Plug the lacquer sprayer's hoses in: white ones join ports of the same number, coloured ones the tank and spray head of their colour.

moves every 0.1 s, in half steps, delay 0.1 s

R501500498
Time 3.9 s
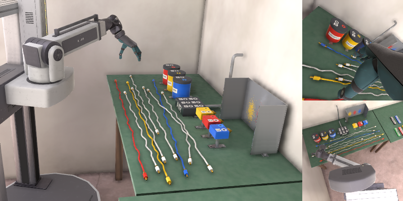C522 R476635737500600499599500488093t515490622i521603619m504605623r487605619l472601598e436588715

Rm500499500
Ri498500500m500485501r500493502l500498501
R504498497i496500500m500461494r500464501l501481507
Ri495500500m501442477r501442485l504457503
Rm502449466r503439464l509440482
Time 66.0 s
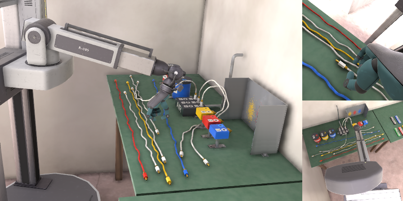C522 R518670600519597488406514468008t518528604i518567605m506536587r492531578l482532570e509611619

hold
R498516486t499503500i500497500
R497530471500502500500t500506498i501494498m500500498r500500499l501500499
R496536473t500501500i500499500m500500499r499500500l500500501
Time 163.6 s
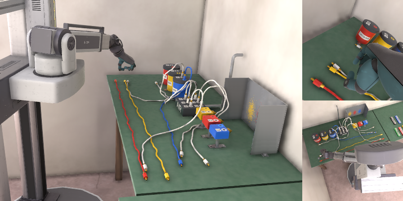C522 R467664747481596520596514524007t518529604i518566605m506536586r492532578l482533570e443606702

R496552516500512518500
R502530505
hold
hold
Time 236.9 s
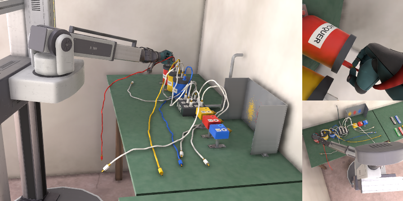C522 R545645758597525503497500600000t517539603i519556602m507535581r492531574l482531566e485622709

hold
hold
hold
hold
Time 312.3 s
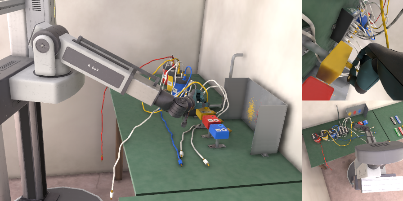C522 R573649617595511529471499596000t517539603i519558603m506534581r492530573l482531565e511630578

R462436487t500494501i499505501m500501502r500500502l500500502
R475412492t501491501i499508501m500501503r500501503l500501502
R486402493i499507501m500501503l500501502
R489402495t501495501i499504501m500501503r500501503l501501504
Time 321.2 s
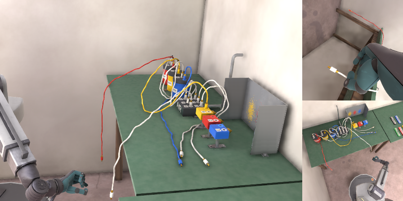C522 R447726546595528515482508598007t517529604i518567605m506536587r492531578l482532570e390694527

R500522500
R500512500e498512499
hold
hold
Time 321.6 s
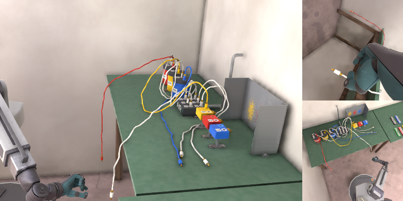C522 R447729546595528515482508598007t517529604i518567605m506536587r492531578l482532570e390697527

hold
hold
hold
R524502505501498498500
R546504510
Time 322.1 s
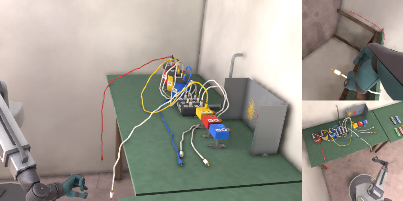C522 R448729546595527516481508598007t517529604i518567605m506536587r492531578l482532570e392697527

R555506512501498498500
R554504514503498499500
R547504513503498499500
R538504510501498498500
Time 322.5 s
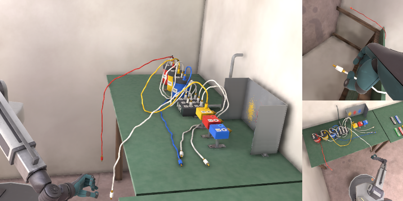C522 R460730549595526518480507598007t517529604i518567605m506536587r492531578l482532570e402699528

R522502505
hold
hold
hold
R515518510500502500500
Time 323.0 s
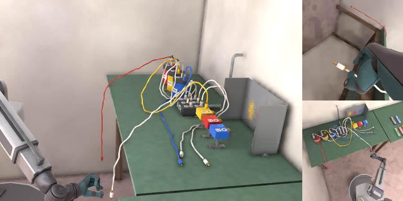C522 R462730550595525518479507598007t517529604i518567605m506536587r492531578l482532570e405700528

R528532521500504500500
R537530521500504500500
R538518513
R532510507
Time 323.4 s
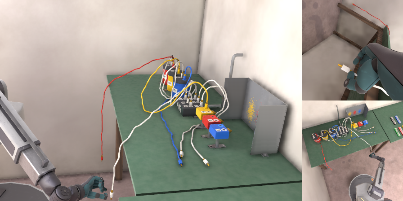C522 R468735553595525516482507598007t517529604i518567605m506536587r492531578l482532570e410705532

R522504505
R513502502
hold
R500500500
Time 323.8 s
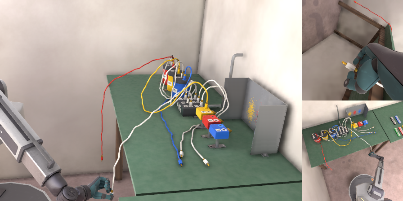C522 R473736554595525516482507598007t517529604i518567605m506536587r492531578l482532570e413705532

hold
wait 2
R503502499
hold
R502502501
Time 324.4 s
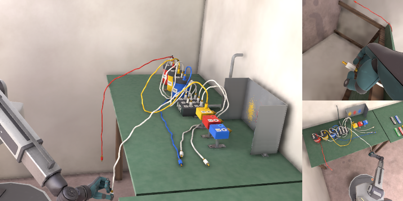C522 R473736554595525516482507598007t517529604i518567605m506536587r492531578l482532570e413705532

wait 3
Rt500503500i500497499
Rt500505500i501495499
hold
Ri500496500
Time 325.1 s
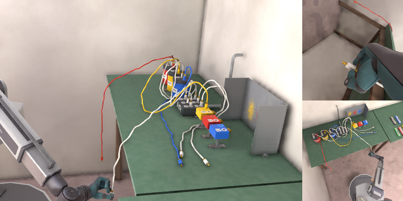C522 R473736554595525516482507598001t517533604i519562604m506536587r492531578l482532570e413705532

Ri500496500
Rt500501500i500496499
Rt500499500i500499500
Rt500501499i500498499m500500499r500500498l501500499
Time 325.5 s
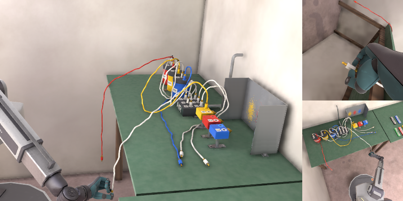C522 R473736554595525516482507598000t517533604i519560604m506536587r492531578l482532570e413705532

Rt501503498i501497498m500498496r500499496l501499496
Rl502499496
Rt501504498i501496498m500498496r500499496l502499496
Rm500498496r500499496l501499496
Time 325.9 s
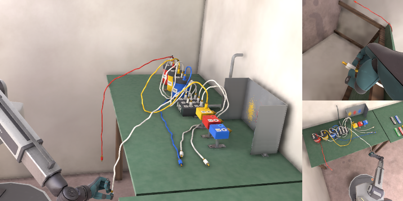C522 R473736554595525516482507598000t518535603i519559604m506534583r492530575l483531566e413705532

R496500498m500498496r500499496l501499496
R488500496m500499496r500499496l501500497
R482498495t499503498m500499496r500499496l501500498
R479498496
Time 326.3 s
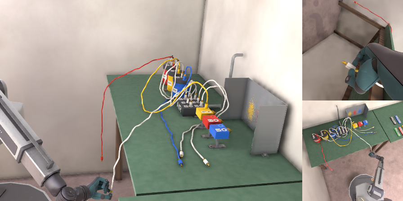C522 R470736554595525516482507598000t518536604i519559604m507532578r492529570l484530562e411705532

R473498495m500500497r500499496l500501498
R469498495
R473498495m500500497r500500497
hold
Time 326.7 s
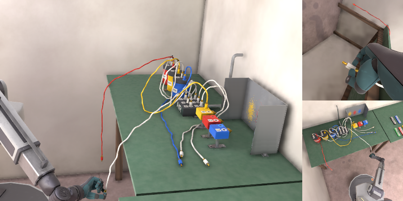C522 R464735553596525516482507598000t518536604i519560604m507532575r492529567l483531559e406704531

hold
Rr499500498
hold
R501498498
R501492498e500492500
